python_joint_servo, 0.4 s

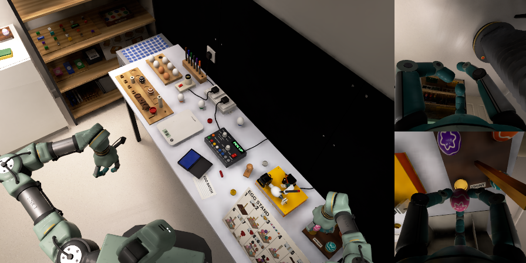R joints 79 77 -100 83 -113 81 -22, 409 -568 89, -1 0 -100, -100 -9 1, 34, tips 0 -25 146, 21 12 146, -22 12 146. L joints 103 61 -97 119 -118 110 -68, 420 299 267, 0 0 -100, -1 -100 0, 10, tips 0 0 147, 16 -10 109, -16 -10 108. Torso joints 392. Base. Camera -100 -158 1362, 57 11 -81, 19 -98 0
right.servo_j([1.376, 1.346, -1.754, 1.453, -1.977, 1.419, -0.385])
right.gripper.move(0.034)
right.move_thumb(0.000, -0.025, 0.146)
right.move_index(0.021, 0.012, 0.146)
right.move_middle(-0.022, 0.012, 0.146)
left.servo_j([1.791, 1.058, -1.692, 2.071, -2.064, 1.919, -1.190])
left.gripper.move(0.010)
left.move_thumb(0.000, 0.000, 0.147)
left.move_index(0.016, -0.010, 0.109)
left.move_middle(-0.016, -0.010, 0.108)
torso.move(0.392)
base.move(0.000, 0.000, 0.000)

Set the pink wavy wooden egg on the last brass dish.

right.servo_j([1.317, 1.331, -1.755, 1.420, -1.949, 1.338, -0.366])
right.gripper.move(0.019)
right.move_thumb(0.000, -0.017, 0.142)
right.move_index(0.012, 0.006, 0.142)
right.move_middle(-0.013, 0.006, 0.142)
left.servo_j([1.792, 1.058, -1.692, 2.072, -2.064, 1.919, -1.189])
left.move_index(0.016, -0.010, 0.108)
left.move_middle(-0.017, -0.010, 0.108)
